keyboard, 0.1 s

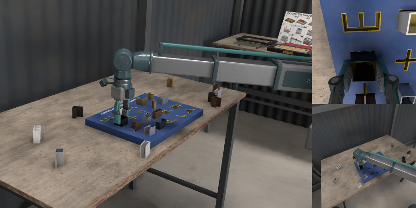R -96 564 1306, 0 100 0, 55 0 84, 37. Base. Camera 1465, 2 36 93, 100 -6 0

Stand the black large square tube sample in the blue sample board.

> d1 z10
